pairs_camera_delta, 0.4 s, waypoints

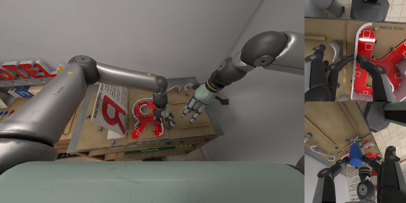R 192 16 515, -23 49 84, -40 74 -54, 28, tips 0 -23 144, 23 84 143, 0 23 146, -23 77 145. L 63 131 685, 10 66 74, -99 14 2, 0, tips 0 10 145, 23 -80 145, 0 -8 146, -23 -79 145. Base. Head 0 55. Camera 727, 0 -57 -82

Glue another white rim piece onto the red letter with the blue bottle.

R: position x=+0 y=+0 z=+0 grip=-15 thumb thumb_x=+0 thumb_y=+8 thumb_z=-2 index index_x=+0 index_y=+5 index_z=-4 middle middle_x=+0 middle_y=-13 middle_z=-5 | L: position x=+0 y=+12 z=+21 rotation rx=+0.0 ry=+0.0 rz=-0.1 grip=-1 thumb thumb_x=+0 thumb_y=-7 thumb_z=-3 index index_x=+0 index_y=+0 index_z=+0 middle middle_x=+0 middle_y=+10 middle_z=-4 ring ring_x=+0 ring_y=+0 ring_z=+0 | base forward=+0 left=+0 turn_left=+0.0
